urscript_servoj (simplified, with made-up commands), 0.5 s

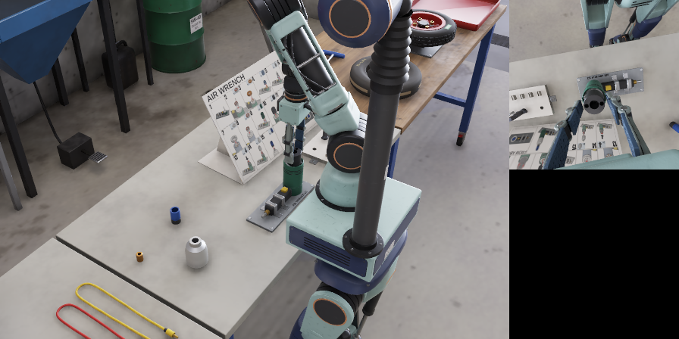R joints -22 30 -64 139 48 37 94, 282 -178 980, 0 0 -100, -10 100 0, 54. Torso joints 446. Base. Camera -408 1020 2029, 44 -64 -63, -83 -56 -1
servoj([-0.3846, 0.5167, -1.1176, 2.4343, 0.8359, 0.6399, 1.6432])
rq_move(155)
set_torso([0.446])
set_base([0.000, 0.000, 0.0000])

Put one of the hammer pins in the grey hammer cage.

servoj([-0.4140, 0.4776, -1.2337, 2.3689, 0.7058, 0.7318, 1.6813])
